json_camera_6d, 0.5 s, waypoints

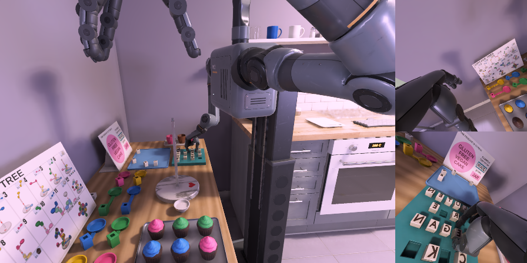R -35 116 1271, 4 95 30, -97 -3 24, 16, tips 17 23 124, 25 68 125, 6 44 66, -13 41 60. L -64 -108 261, 3 95 31, 97 -10 21, 96, tips 17 13 122, 29 -106 123, 6 -107 125, -18 -107 121. Base. Camera 549, -3 -95 -31
{"right": {"position": [-0.035, 0.116, 1.271], "rotation": [-0.233, 0.297, -0.926, -0.972, -0.031, 0.235], "gripper": 0.016, "thumb": [0.017, 0.023, 0.124], "index": [0.025, 0.068, 0.125], "middle": [0.006, 0.044, 0.066], "ring": [-0.013, 0.041, 0.060]}, "left": {"position": [-0.064, -0.108, 0.261], "rotation": [-0.233, -0.299, 0.925, 0.972, -0.101, 0.212], "gripper": 0.096, "thumb": [0.017, 0.013, 0.122], "index": [0.029, -0.106, 0.123], "middle": [0.006, -0.107, 0.125], "ring": [-0.018, -0.107, 0.121]}, "base": [0.000, 0.000, 0.000]}

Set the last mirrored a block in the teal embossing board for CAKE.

{"right": {"position": [-0.054, 0.091, 1.265], "rotation": [-0.289, 0.293, -0.912, -0.957, -0.049, 0.287], "gripper": 0.017, "thumb": [0.017, 0.023, 0.123], "index": [0.026, 0.069, 0.125], "middle": [0.006, 0.044, 0.074], "ring": [-0.013, 0.040, 0.066]}, "left": {"position": [-0.064, -0.107, 0.261], "rotation": [-0.233, -0.299, 0.925, 0.972, -0.101, 0.212], "gripper": 0.096, "thumb": [0.017, 0.013, 0.122], "index": [0.029, -0.106, 0.123], "middle": [0.006, -0.107, 0.125], "ring": [-0.018, -0.107, 0.121]}, "base": [0.000, 0.000, 0.000]}
